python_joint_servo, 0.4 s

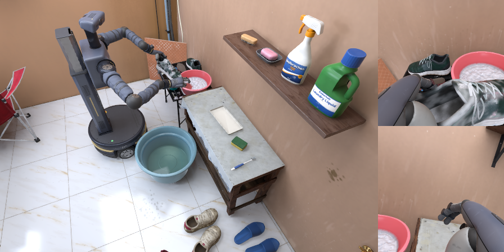R joints 81 78 -102 123 -6 -43 122, 578 -306 762, 61 28 -75, 79 -32 52, 70, tips 15 4 124, 23 89 125, 6 89 125, -10 40 66, -22 39 59. L joints 77 42 -85 120 37 -75 113, 540 69 732, 16 -44 -88, -94 -35 0, 67, tips 15 -8 125, 20 -90 127, 4 -90 126, -12 -89 122, -27 -87 110. Torso joints 453. Base. Camera 58 -1576 1847, 26 60 -76, 91 -41 -1
right.servo_j([1.422, 1.357, -1.777, 2.139, -0.099, -0.755, 2.123])
right.gripper.move(0.070)
right.move_thumb(0.015, 0.004, 0.124)
right.move_index(0.023, 0.089, 0.125)
right.move_middle(0.006, 0.089, 0.125)
right.move_ring(-0.010, 0.040, 0.066)
right.move_little(-0.022, 0.039, 0.059)
left.servo_j([1.335, 0.727, -1.488, 2.102, 0.643, -1.306, 1.980])
left.gripper.move(0.067)
left.move_thumb(0.015, -0.008, 0.125)
left.move_index(0.020, -0.090, 0.127)
left.move_middle(0.004, -0.090, 0.126)
left.move_ring(-0.012, -0.089, 0.122)
left.move_little(-0.027, -0.087, 0.110)
torso.move(0.453)
base.move(0.000, 0.000, 0.000)

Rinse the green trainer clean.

right.servo_j([1.422, 1.358, -1.777, 2.141, -0.100, -0.756, 2.123])
right.move_middle(0.006, 0.090, 0.125)
right.move_little(-0.021, 0.039, 0.059)
left.servo_j([1.334, 0.731, -1.486, 2.107, 0.639, -1.303, 1.984])
left.gripper.move(0.052)
left.move_thumb(0.016, -0.048, 0.117)
left.move_index(0.021, -0.070, 0.126)
left.move_middle(0.003, -0.077, 0.125)
left.move_ring(-0.011, -0.082, 0.122)
left.move_little(-0.028, -0.088, 0.110)
base.move(0.000, 0.000, -0.257)
